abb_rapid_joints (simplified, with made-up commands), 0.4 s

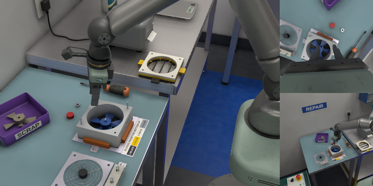R joints 2 28 30 95 -17 51 4, 572 199 909, 16 8 -98, 49 -87 1, 43. Torso joints 398. Base. Camera 191 894 1586, 24 -72 -65, -95 -32 0
MoveAbsJ [2.4,28.2,30.3,94.5,-17.2,51.4,4.2], v10, fine, tool0;
g_MoveTo 43.1;
Set_torso [398.4];
Set_base [0.0,0.0,0.0];

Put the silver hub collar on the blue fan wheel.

MoveAbsJ [1.6,44.2,29.0,68.5,-20.5,71.8,-11.9], v300, fine, tool0;
g_MoveTo 32.4;
